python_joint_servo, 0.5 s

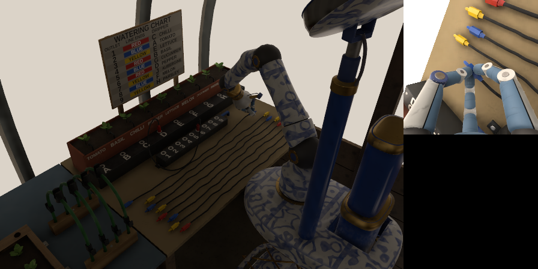R joints 20 43 1 95 -51 50 -70, 501 -311 52, -13 -58 -80, 0 81 -59, 4, tips 0 -6 145, 12 6 146, -10 3 146. Torso joints 489. Base. Camera -322 887 1037, 55 -57 -62, -73 -68 -1
arm.servo_j([0.348, 0.754, 0.017, 1.655, -0.897, 0.878, -1.216])
arm.gripper.move(0.004)
arm.move_thumb(0.000, -0.006, 0.145)
arm.move_index(0.012, 0.006, 0.146)
arm.move_middle(-0.010, 0.003, 0.146)
torso.move(0.489)
base.move(0.000, 0.000, 0.000)

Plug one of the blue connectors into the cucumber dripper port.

arm.servo_j([0.458, 0.554, 0.109, 1.690, -0.637, 0.699, -1.069])
arm.gripper.move(0.000)
arm.move_thumb(0.000, 0.002, 0.140)
arm.move_index(-0.001, 0.001, 0.138)
arm.move_middle(0.006, -0.003, 0.137)
